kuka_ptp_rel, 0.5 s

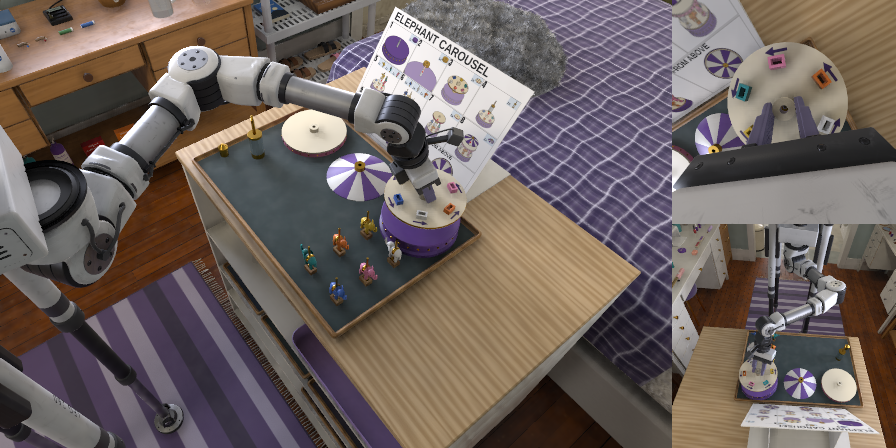R joints -41 98 92 94 97 70 -43, 864 -75 126, 38 -8 -92, -21 -98 0, 29. Torso joints 681. Base. Camera 364 -550 858, 32 53 -79, 86 -51 0

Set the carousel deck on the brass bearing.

PTP_REL {A1 0.17, A2 -0.83, A3 0.90, A4 -0.06, A5 0.96, A6 -0.79, A7 -0.27}
GRIP(19.7)
